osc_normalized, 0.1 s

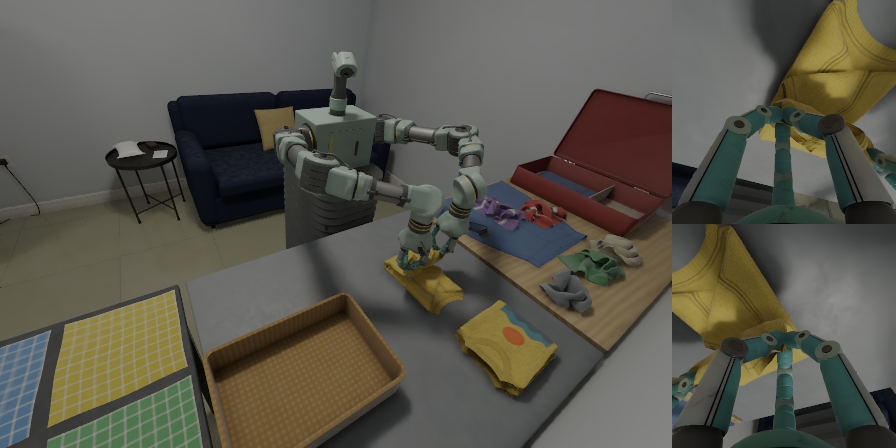R 585 -76 889, 0 3 -100, -87 -48 -1, 2, tips 0 -8 146, 5 5 147, -11 7 145. L 590 75 890, 0 -3 -100, 86 -51 2, 2, tips 0 7 146, 7 -6 147, -9 -7 145. Base. Camera 946 -623 1492, -64 47 -61, 54 84 8

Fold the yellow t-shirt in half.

[0.035, 0.004, -0.047, 0.000, 0.000, 0.000, 0.50, 0.000, 0.000, 0.000, 0.000, 0.000, 0.000, 0.000, 0.000, 0.000, 0.036, -0.002, -0.046, 0.000, 0.000, 0.000, 0.45, 0.000, 0.000, 0.000, 0.000, 0.000, 0.000, 0.000, 0.000, 0.000, 0.000, 0.000, 0.000]
